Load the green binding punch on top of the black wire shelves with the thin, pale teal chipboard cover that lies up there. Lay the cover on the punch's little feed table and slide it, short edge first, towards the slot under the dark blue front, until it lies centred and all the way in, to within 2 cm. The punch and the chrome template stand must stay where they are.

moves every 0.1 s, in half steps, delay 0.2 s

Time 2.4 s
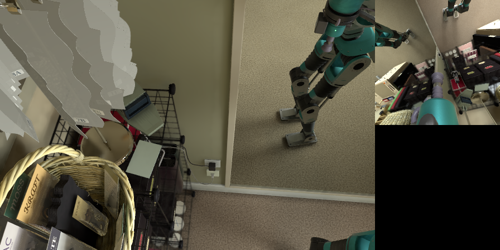C559 R571653388500600500470500404040e595642330

hold
R496510501500500498500
R487528504499500496500e480522501
R485546504e470540499
R487560504499500496500e462554496
R483566507499500494500e462556500
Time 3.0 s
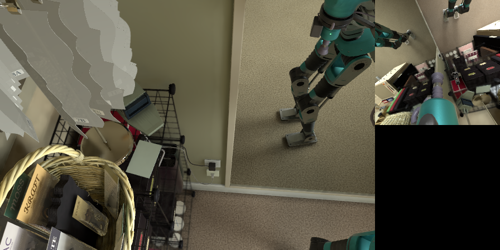C559 R568660389503600499470500404040e591647330

R468576511498500489500e456560509
R464576512496500489500e457562513
R470566509495500491500e466558513
R483544505499500494500e480548513
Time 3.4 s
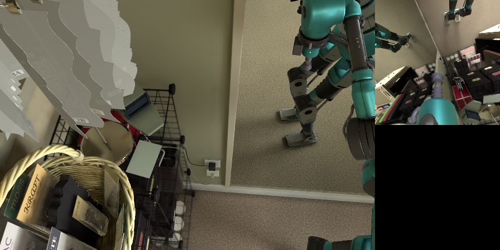C559 R562676391509600497470500404040e582660331

hold
hold
R500500500
hold
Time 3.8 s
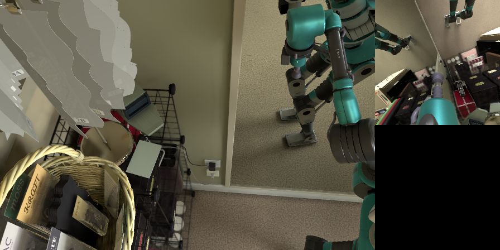C559 R560681392512599497470501404040e579666332

hold
R481506493497484504500
R460512485496466510500
R438516480498448514500
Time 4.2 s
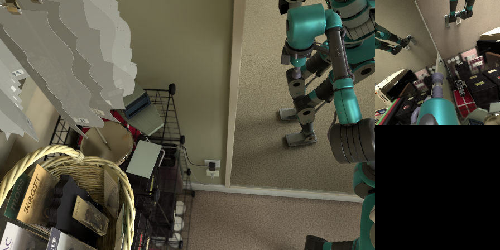C559 R558682391511599497475499403040e579666332

R423520475499436518500
R411522471500426522500
R406524468502420523500
R404524466506418523500
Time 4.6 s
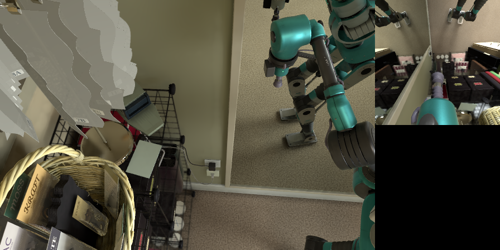C559 R542686386499600498522498403040e577668329

R404524466510418524500
R404522466515418523500e493506495
R404522466519418523500e492506499
R405522464520420524500e488512498
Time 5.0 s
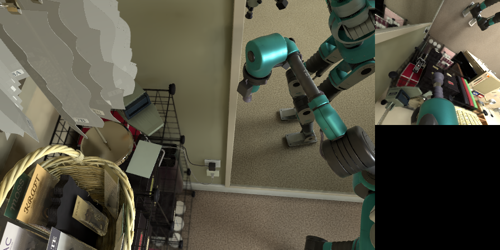C559 R521691378483599500575513435040e575670328

R405522464525422522500e484516499
R405520462529422523500e482516501
R405522460531422521500e479518503
R407524461533424522500
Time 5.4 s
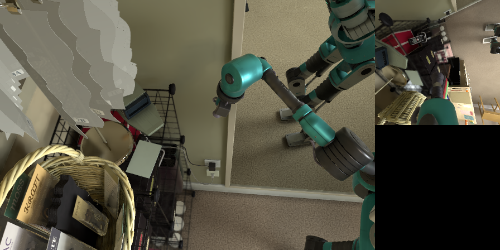C559 R500696370466594502594534494040e572673328

R407524461537426522500
R410526457541428521500
R410526453543430519500
R416528454543434519500
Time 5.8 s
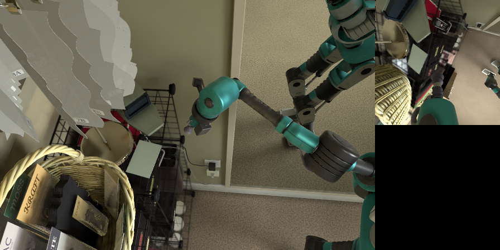C559 R479701360451587503574540554040e566679329

R426526458542440519500
R442524460538452516500
R455522466531462511500
R468516474523472508500
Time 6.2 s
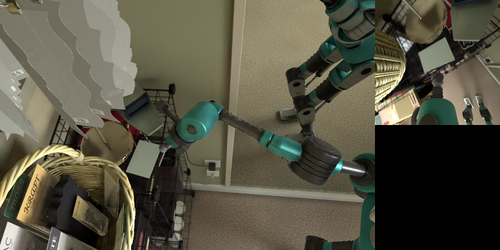C559 R463707350439579504536523590040e560687330

R478512486515482507500
R489506492508490503500
R496502497
hold
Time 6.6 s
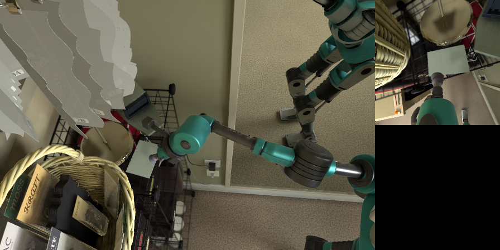C559 R458710346435575504520513597040e558690331

hold
R492512501502502502500
R482526501
R475536502503502505500
R477538504503502505500
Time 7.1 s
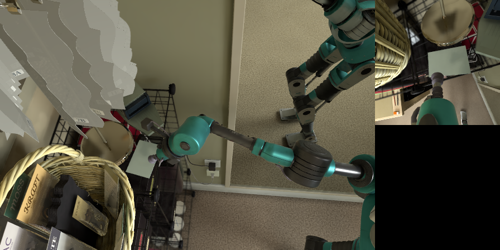C559 R457711346434575505521512597040e557693331

R484534499501502504500
R488528500502502502500
R492518501502502502500
R496512501
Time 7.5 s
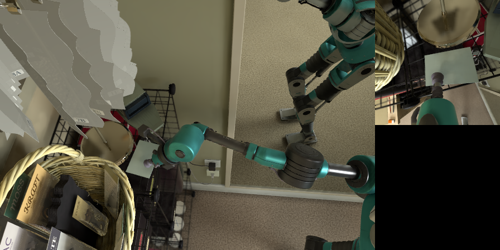C559 R453719346432573507522511597040e555697332

hold
hold
R498504502
hold
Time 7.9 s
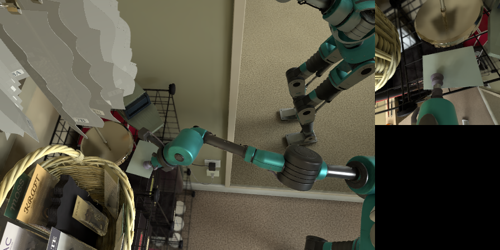C559 R452721346431572508523511597040e554697331

hold
R506504499499500494500
R514504498500500490500
R516504499500500490500
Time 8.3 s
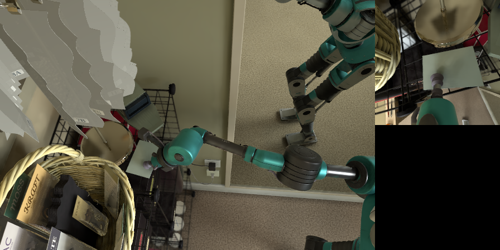C559 R452721346432573508523511597040e554698331

R517506497498500488500
R516506499498500488500
R518506499498500488500
R516504499e507486495
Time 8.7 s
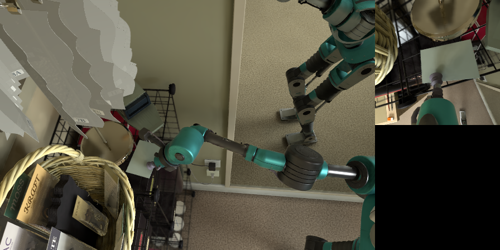C559 R456722346439579507524510597040e555697331

R512508500e510480489
R510510500e510482487
R511512498e510482487
R511514498e508486491
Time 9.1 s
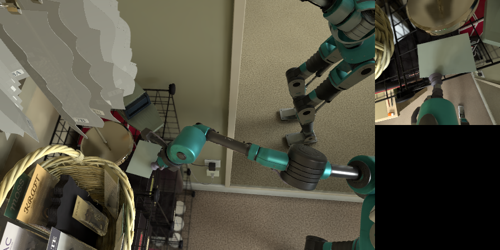C559 R458722346441580507524509597040e557693329

hold
hold
R496500499
hold
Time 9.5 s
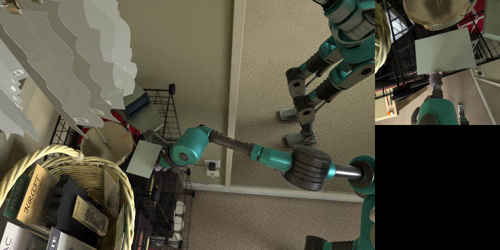C559 R460723346441580507524509597040e558691328

R496500501500500500460
hold
R498500502
hold
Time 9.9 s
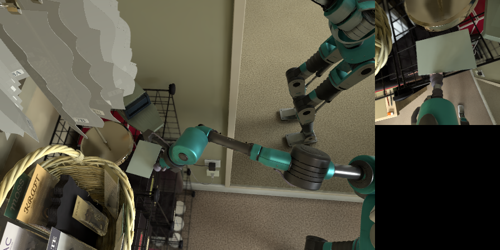C559 R459723346441580507524509597040e557692329

hold
hold
hold
R500498500
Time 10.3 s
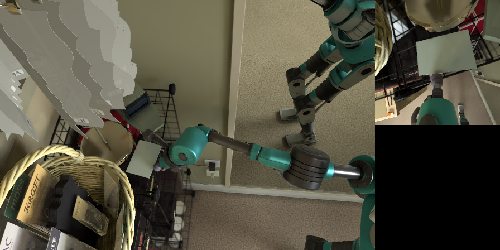C559 R459723346441581507524509597000e557692329

R502492500
R502482500
R502474502502498500500
R502472511510486500500
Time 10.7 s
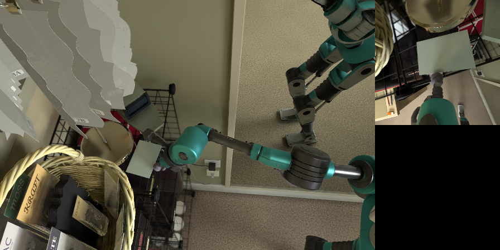C559 R459721346441581507524509597000e558691329

R503474521519474497500
R503480531523468496500
R503488533525466498500e497500520
R503494521516476499500
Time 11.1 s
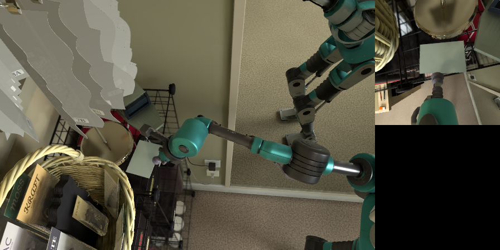C559 R460715350442581507508497600000e557691335

R501498506
hold
hold
R488502498490514509540
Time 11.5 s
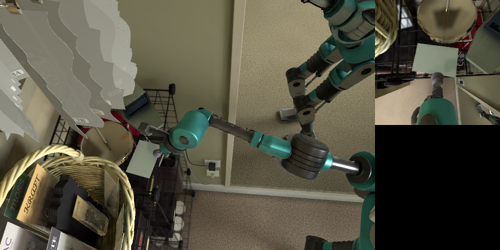C559 R460714353441581507497489599000e557691336

R476502496479528517500
R466502495466540525500
R461500494456550531500
R455502493450552534500
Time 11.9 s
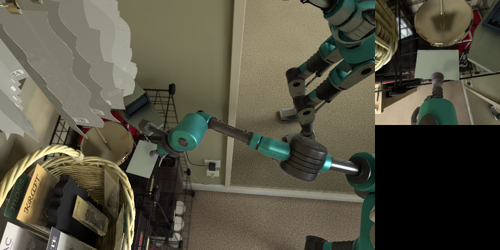C559 R456715352434574507516506598040e557693335

R451504492443552537500
R451506492439548539500
R453506492437544538500
R456510495440538535500
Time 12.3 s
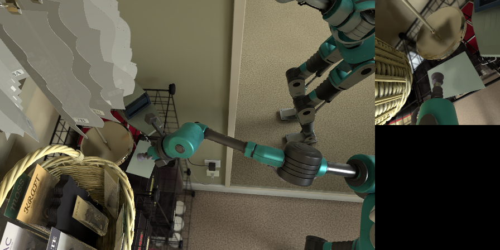C559 R446715350418557507543552573040e554698333

R462512496444530531500e484550499
R472514496453522525500e487544492
R483514495467516519500
R490510498482508511500
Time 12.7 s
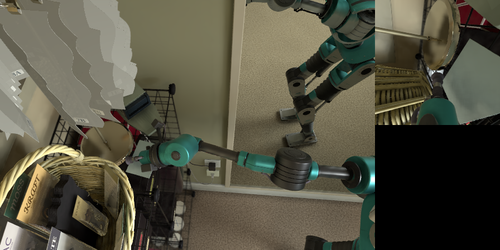C559 R438718349409540507541585533040e551708333

R494508499e498520500
Re498516500
R498502498500500500500
hold
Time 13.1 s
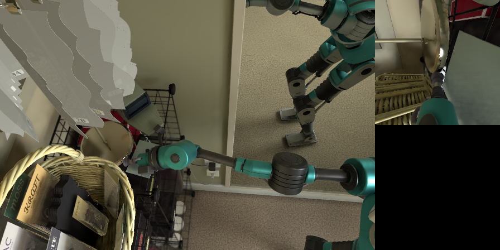C559 R436720349407537508537590524040e550711333

hold
R504500501501500496500
R510502500499500492500
R515502496498500488500
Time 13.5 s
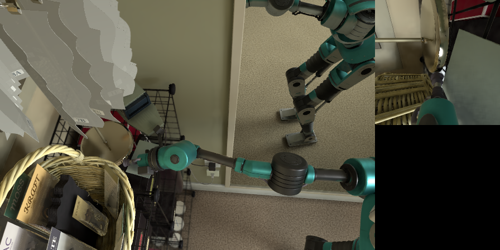C559 R436720349408538508538589524040e550711333

R517502497499498484500
R516502499499498484500e506478501
R518502499499500484500
R516502499498500486500
